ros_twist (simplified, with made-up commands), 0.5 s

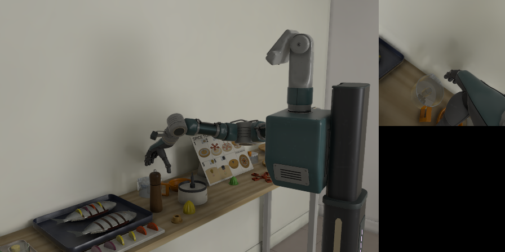R 642 -21 121, 1 0 -100, 98 -17 1, 96, tips 15 -21 118, 21 115 118, 4 116 119, -12 117 115, -28 114 95. Base. Camera -310 1103 608, 56 -80 -21, -82 -57 -2

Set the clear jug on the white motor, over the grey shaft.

twist: {linear: {x: 0.072, y: 0.016, z: -0.066}, angular: {x: 0.00, y: 0.03, z: -0.25}}
gripper: {position: 0.096}
thumb: {thumb_x: 0.000, thumb_y: 0.000, thumb_z: 0.000}
index: {index_x: 0.000, index_y: 0.000, index_z: 0.000}
middle: {middle_x: 0.000, middle_y: 0.000, middle_z: 0.000}
ring: {ring_x: 0.000, ring_y: 0.000, ring_z: 0.000}
little: {little_x: 0.000, little_y: 0.000, little_z: 0.000}
cmd_vel: {linear: {x: 0.000, y: 0.000}, angular: {z: 0.000}}
